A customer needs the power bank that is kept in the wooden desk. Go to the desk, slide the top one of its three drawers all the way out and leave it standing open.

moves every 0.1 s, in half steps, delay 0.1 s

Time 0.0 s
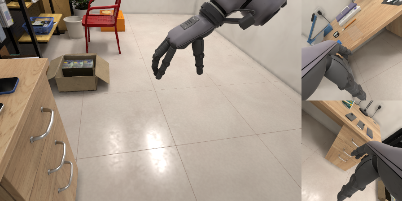C540 R524563354500600500402500480096t515488623i526605624m505606625r484606622l460602603e612491404 L506563159500600500598500520096t515512623i526395624m505394625r484394622l460398603e607531185

hold
R500504500e500504500 L500504500
R500512500e500512500 L500512500e500512500
R500524500e500524500 L500524500e500524500
R500536500e502538498 L500536500e500536500
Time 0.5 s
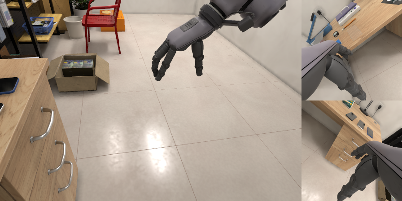C540 R524566354500600500402500480096t515488623i526605624m505606625r484606622l460602603e612494403 L506566159500600500598500520096t515512623i526395624m505394625r484394622l460398603e607534185

R500548500e510556488 L500548500e500542502
R500554500e519568478 L502552500e501544504
R500548498e512558486 L502548500e500542502
R500542498e502546498 L500542500e500542500
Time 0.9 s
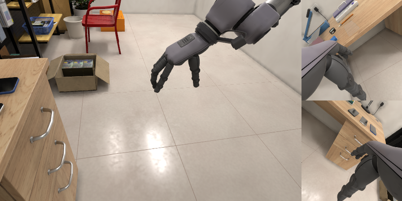C540 R524578353500600500402500480096t515488623i526605624m505606625r484606622l460602603e615507400 L507578159500600500598500520096t515512623i526395624m505394625r484394622l460398603e607543185

R500540500e498540502 L498540500e500542500
R500540500e500540502 L498540500e500542500
R500542500e500544500 L500542500e500542500
R500542500e502544498 L500542500e500540500
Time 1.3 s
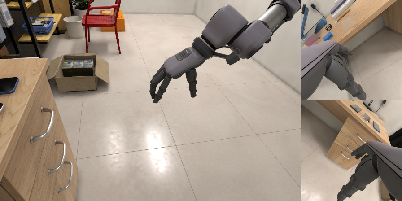C540 R524587354500600500402500480096t515488623i526605624m505606625r484606622l460602603e615516400 L506587159500600500598500520096t515512623i526395624m505394625r484394622l460398603e607552185

R500540500e498538502 L500540500e500540500
R500540500e497536505 L500540500e500542498
R500542500e500542500 L500540500e500542500
R500544500e502546498 L500544500e500542500
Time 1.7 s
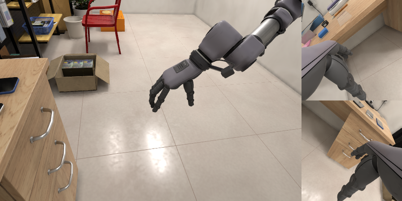C540 R524595354500600500402500480096t515488623i526605624m505606625r484606622l460602603e615524400 L506594159500600500598500520096t515512623i526395624m505394625r484394622l460398603e607561185

R500540498e498540502 L500540500e500542500
R500540500e498540502 L500542500e500542500
R500540500e498538502 L500540500e500540500
R500534500e488526514 L500534500e499540496
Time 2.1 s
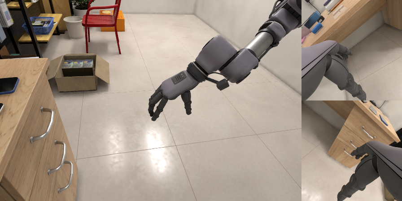C540 R524604354500600500402500480096t515488623i526605624m505606625r484606622l460602603e615533401 L506605159500600500598500520096t515512623i526395624m505394625r484394622l460398603e607570185

R500522500e480506524 L500522500e499532494
Re486500515
hold
hold
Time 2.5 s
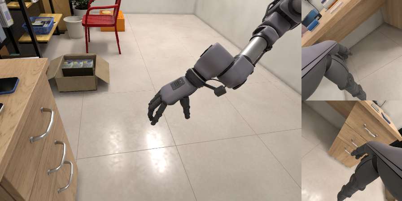C540 R524606354500600500402500480096t515488623i526605624m505606625r484606622l460602603e612534404 L506606160500600500598500520096t515512623i526395624m505394625r484394622l460398603e607574185

hold
hold
R486500500501494504500t500501500i500499500m500499500r500499500l500499501
R471498499500488510500t500504501i500496501m500495500r500495500l501497502
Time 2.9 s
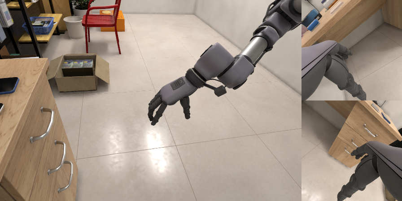C540 R522606354498600500403498477096t515489623i526604625m505606625r484606622l460601604e612535403 L506606160500600500598500520096t515512623i526395624m505394625r484394622l460398603e607574185

R453496498499484516500t500508501i499492501m500492500r501492500l501494503
R439496499496484521500t500510501i499490501m500490500r501490500l502493504
R427496499491486528500t500511500i499489500m500489500r501490500l502492504
R418494498487490533500t500511500i499490500m500489500r501489500l502492503
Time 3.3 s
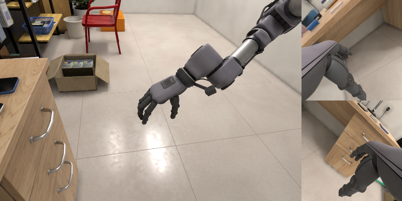C540 R507605353481598495408480467077t515501624i525592626m505594625r485594622l462593608e608539402 L506606160500600500598500520096t515512623i526395624m505394625r484394622l460398603e607574185

R416496498486496535500t500511500i499490500m500489500r501489500l502491502
R420498498485500533500t500511500i499490500m500489500r501489500l502490501
R422498495484502533500t500512500i499489500m500488500r501489500l502491500
R420498496484504535500t500511500i499489500m500488500r501489500
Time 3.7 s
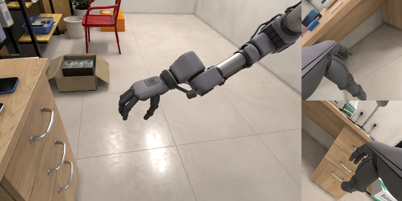C540 R489604352458589484416455471050t515514624i523579626m505580625r486580622l465579610e606553392 L506606159500600500598500520096t515512623i526395624m505394625r484394622l460398603e607574185

R420500496486508535500t500510500i499489500m500488500r501489500l501494499
R418502496486508535500t500508500i500495500m500495500r500495500l502493499
R416504494488508535500t500502500i500495500m500496500r500495500l501497500
R410506496490510536500t500503500m500498500l501497500
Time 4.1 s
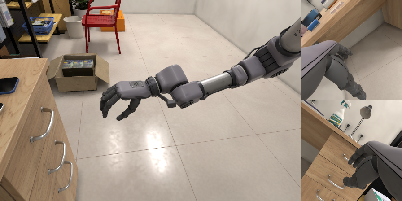C540 R473604352438576479427435479034t515522624i523572626m505572625r487572622l467572609e599568377 L506606159500600500598500520096t515512623i526395624m505394625r484394622l460398603e607574185

R403508493492510536500i500496499l500498500
R397512490492510534500t501511498i499493498m500496499
R399516489495510529500t500501500i500500499m500499500
R401520491498510525500i500502500
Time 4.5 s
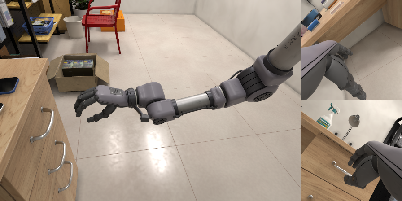C540 R451605350420557480444418488023t516528624i522565624m505568625r487570622l467571609e580577359 L506606159500600500598500520096t515512623i526395624m505394625r484394622l460398603e607574185

R411526491499508516500t499496501i500504501m500502500
R427530490499504508500m500501500
R441530490
R454528492
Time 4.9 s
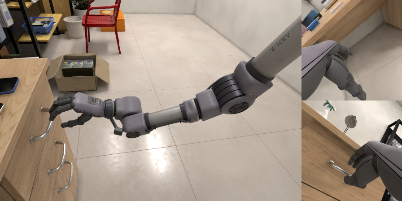C540 R434610347415549482452413490030t515524624i522570625m505569625r487570622l467571609e558576348 L506606159500600500598500520096t515512623i526395624m505394625r484394622l460398603e607574185

R467524496
R475518496
R487510498
hold
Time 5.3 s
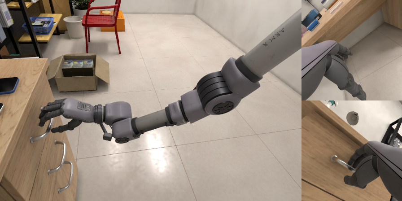C540 R429614346415550483451413490030t515524624i522570625m505569625r487570622l467571609e548573344 L506606159500600500598500520096t515512623i526395624m505394625r484394622l460398603e607574185

hold
R500500500
Rt500502500i500499500m500499500r500498500l500498500
Rt500506500i500495500m500495500r500495500l501495500
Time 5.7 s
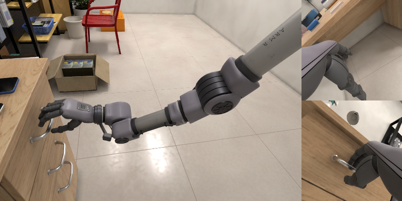C540 R429614346415550483451413490030t515525624i522569625m505569625r487569622l467570609e548573344 L506606159500600500598500520096t515512623i526395624m505394625r484394622l460398603e607574185

Rr500495500
Rt500505500i500495500m500495500r500495500l501495500
Rt500504500i500495500m500495500r500495500l501495500
Rt500504500i500495500m500495500r500495500l501495500
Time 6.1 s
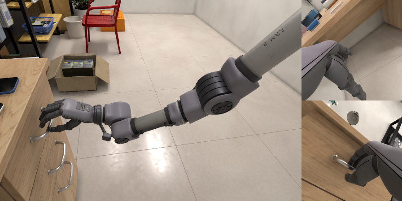C540 R429614346415550483451413490016t515531625i522563625m505562625r488562622l469563609e548573344 L506606159500600500598500520096t515512623i526395624m505394625r484394622l460398603e607574185

Rt500504500i500495500m500495500r500494500l501495500
Rt500505500i500495500m500495500r500494500l501495500
Rt500505500i500495500m500495500r500494500l501495500
Rt500505500i500495500m500495500r501494500l501495500
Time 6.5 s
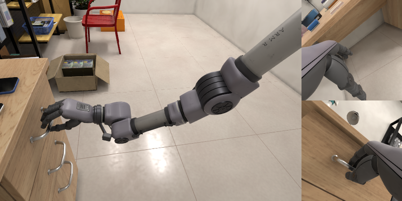C540 R429614346415550483451413490004t515537625i521557625m505556625r488556622l470558610e548573344 L506606159500600500598500520096t515512623i526395624m505394625r484394622l460398603e607574185

Rt500505500i499495500m500495500r500495500l500500499
Rt500505500i499495500m500495500l500501500
Rt501506498i500497499m500499499r500498499l500499500
Rt502519491i499490495m500497497r500495498l500499500
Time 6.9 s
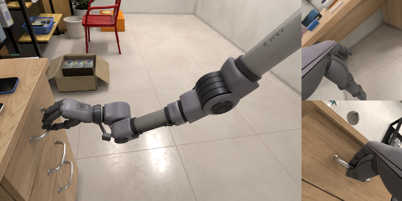C540 R429614346415550483451413490000t515540625i521554626m505552625r489553622l470558610e548573344 L506606159500600500598500520096t515512623i526395624m505394625r484394622l460398603e607574185

Rt504531483i499483491m500494496r501494497l500497499
Rt505533481i499481490m500493496r501493497l500495499
Rt505531483l500496499
R504498501i499483492
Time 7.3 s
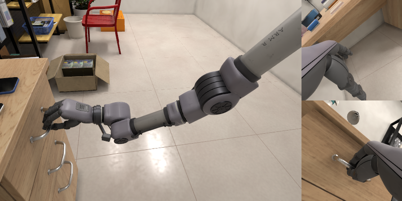C540 R428614346415550483451414490000t515543623i521552624m505549623r489551622l470559610e548572344 L506606159500600500598500520096t515512623i526395624m505394625r484394622l460398603e607574185

Rl500495499
hold
Rl500496499
hold
R506498501
R515498503
R528498507
R548498510t505532482m500494497l500498499
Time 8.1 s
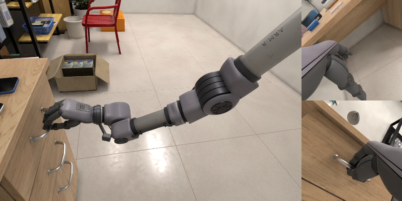C540 R429614346415550483451414490000t515543623i521553625m505550623r489552622l469559609e550573344 L505606159500600500598500520096t515512623i526395624m505394625r484394622l460398603e607574185

R572498516
R595498520
R607498522498502502500l500499500
R616498524
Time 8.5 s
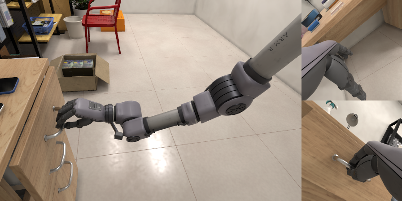C540 R443614349415550483451413490000t514543623i521553625m505550623r489552622l469560609e567578350 L505606159500600500598500520096t515512623i526395624m505394625r484394622l460398603e607574185

R622498525498500502500
R626498527
R629498528498500502500
R628498526
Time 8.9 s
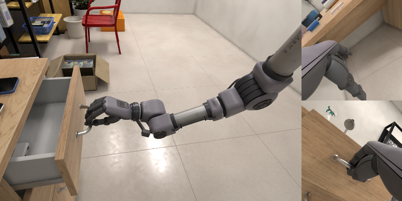C540 R467614354414549483452413490000t514544623i521553625m505550623r489553622l469560609e589577359 L505606159500600500598500520096t515512623i526395624m505394625r484394622l460398603e607574185

R626498527
R626498527500500502500
R628498526
R626496527498500502500
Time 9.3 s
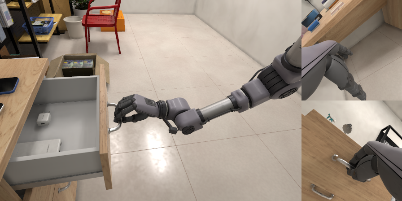C540 R487614358414548483453412490000t514544623i521553625m505550623r489553622l469560609e608571367 L505606159500600500598500520096t515512623i526395624m505394625r484394622l460398603e607574185

R629496528
R628498526
R628498526
R626496527498500502500
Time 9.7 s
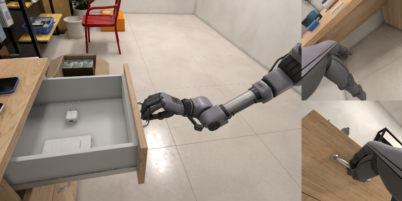C540 R509614363414548483453412490000t514544623i521553625m505550623r489553622l469560609e623562372 L505606159500600500598500520096t515512623i526395624m505394625r484394622l460398603e607574185

R629496528
R629498528
R628498526
R625496527
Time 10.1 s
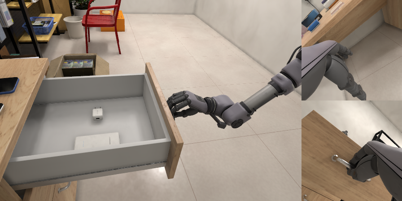C540 R534614368413547482454411490000t514544623i521553625m505550623r489552622l469560609e635552374 L505606159500600500598500520096t515512623i526395624m505394625r484394622l460398603e607574185

R616496524498502502500
R603496522
R591496521
R576496517
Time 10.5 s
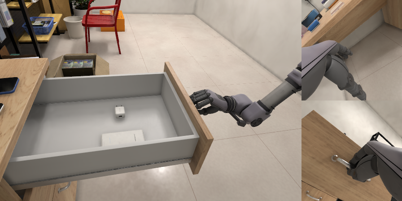C540 R550614371413545483456411491000t514544623i521553625m505550623r489552622l469560609e641546374 L505606159500600500598500520096t515512623i526395624m505394625r484394622l460398603e607574185

R566496515
R555496513
R549496512
R544496510
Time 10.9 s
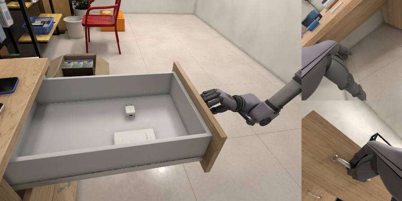C540 R556614372413545483456411491000t515544623i521553625m505550623r489553622l469560609e643544373 L505606159500600500598500520096t515512623i526395624m505394625r484394622l460398603e607574185

R544496510
R542496509
R543496511
hold
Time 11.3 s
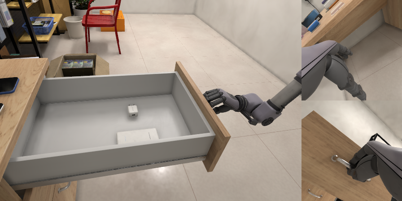C540 R557614372412545482456411491000t515544623i521554625m505550624r489553623l469560609e644544373 L504606159500600500598500520096t515512623i526395624m505394625r484394622l460398603e607574185

R542496509
hold
hold
R530496507t504524488i499485494m500495498r500494498
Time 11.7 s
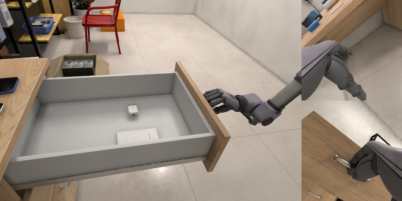C540 R557614372412545482456411491000t515544623i521554625m505550624r489553623l469560610e644544373 L504606159500600500598500520096t515512623i526395624m505394625r484394622l460398603e607574185

R517496505t501509497i500495498m500498499r500498499l500499500
R513496504t500499500i500501500m500501500r500501500l500501500
R509496503
R507496503i500501500m500501500r500501500l500501500
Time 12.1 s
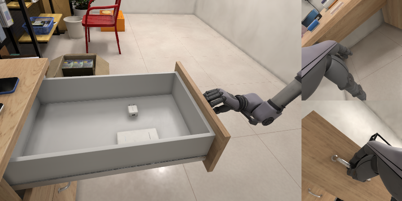C540 R558614373413546483455411491000t515541623i521556626m505552624r489556623l469561610e644544373 L506606159500600500598500520096t515512623i526395624m505394625r484394622l460398603e607574185

Rt500500499m500501499l500501500
R513494504500500502500t500498499i500502499m500503499r500502499l499503500
R523492504t500493500i501506499m500508500r499508500l499506500
R536492508499500504500t500487500i501510499m500511499r499511498l498508500
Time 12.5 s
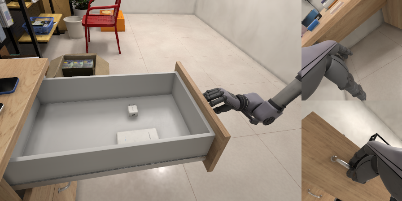C540 R559613373412545482456411491006t514537623i522560625m505558625r488560623l468564610e644543373 L506606159500600500598500520096t515512623i526395624m505394625r484394622l460398603e607574185

R551494511499500504500t501483500i501513499m500513499r499510498l498509500
R561498512499500506500t501485501i501514499m500516499r499512498l498510500
R563500511497500507500t500488501i501511500m500513501r499510500l498511500
R563504513497500507500t500490501i501509501m500510501r499510500l498509500
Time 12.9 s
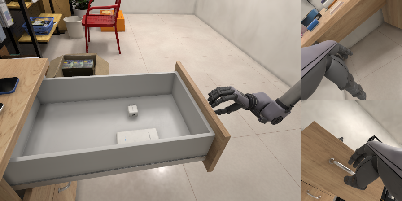C540 R571612375411541482460409492040t515520624i523575624m505576624r487573621l466576610e647542371 L506606160500600500598500520096t515512623i526395624m505394625r484394622l460398603e607574185

R559506514499500506500t500490500i501508501m500508501r499510500l498511500
R551508511t500490500i501508501m500508501r499510500
R538508508498500502500l499503500
R519504503m500503500l500501500
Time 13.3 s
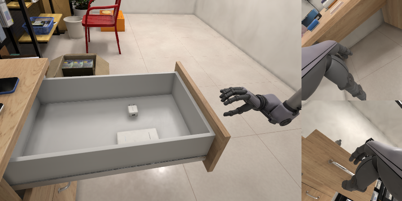C540 R583614378409538482463407493062t515508624i524585626m505585626r486585622l464587610e647544368 L506606159500600500598500520096t515512623i526395624m505394625r484394622l460398603e607574185

R506500501t500499500
L500500500
Rl500501499
hold
hold
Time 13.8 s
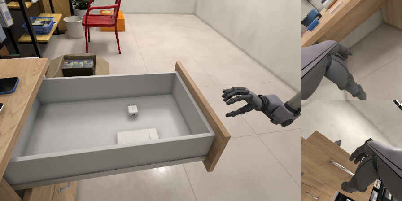C540 R583614378409538482463407493062t515508624i524585626m505586625r486586622l463588609e647544368 L506606159500600500598500520096t515512623i526395624m505394625r484394622l460398603e607574185

Rl500498500
hold
hold
hold
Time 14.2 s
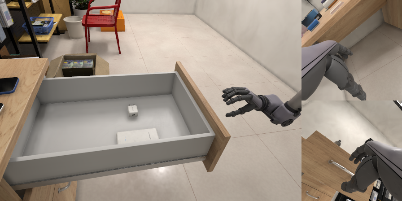C540 R583614378409538482463407493062t515508624i524585626m505586625r486586622l464586609e647544368 L506606159500600500598500520096t515512623i526395624m505394625r484394622l460398603e607574185

hold
hold
hold
hold
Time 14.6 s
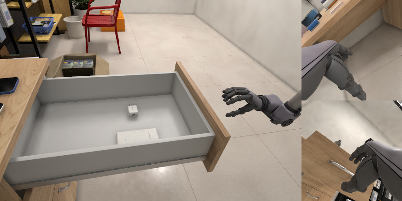C540 R583614378409538482463407493062t515508624i524585626m505586625r486586622l464586609e647544368 L506606159500600500598500520096t515512623i526395624m505394625r484394622l460398603e607574185

done
